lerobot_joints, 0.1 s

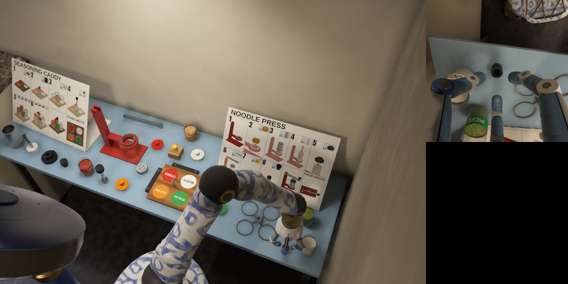R joints 39 34 -18 111 17 37 -119, 321 -350 829, 0 0 -100, 62 78 0, 39, tips 0 -28 146, 24 14 147, -24 14 147. Torso joints 497. Base. Camera -314 -253 2195, 60 13 -79, 14 -99 -5
{"j1.pos": 38.8, "j2.pos": 34.3, "j3.pos": -18.0, "j4.pos": 110.6, "j5.pos": 16.5, "j6.pos": 37.3, "j7.pos": -118.5, "grip.pos": 28, "thumb_x.pos": 0.0, "thumb_y.pos": -27.8, "thumb_z.pos": 146.4, "index_x.pos": 23.9, "index_y.pos": 14.0, "index_z.pos": 146.9, "middle_x.pos": -23.9, "middle_y.pos": 14.0, "middle_z.pos": 146.9, "t1.pos": 496.8, "forward.pos": 0.0, "left.pos": 0.0, "turn_left.pos": 0.0}

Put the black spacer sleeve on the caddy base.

{"j1.pos": 39.3, "j2.pos": 35.6, "j3.pos": -17.4, "j4.pos": 110.7, "j5.pos": 17.0, "j6.pos": 35.9, "j7.pos": -118.9, "grip.pos": 28, "thumb_x.pos": 0.0, "thumb_y.pos": -27.5, "thumb_z.pos": 146.5, "index_x.pos": 24.2, "index_y.pos": 14.2, "index_z.pos": 147.0, "middle_x.pos": -24.2, "middle_y.pos": 14.3, "middle_z.pos": 147.0, "t1.pos": 496.7, "forward.pos": 0.0, "left.pos": 0.0, "turn_left.pos": 0.0}
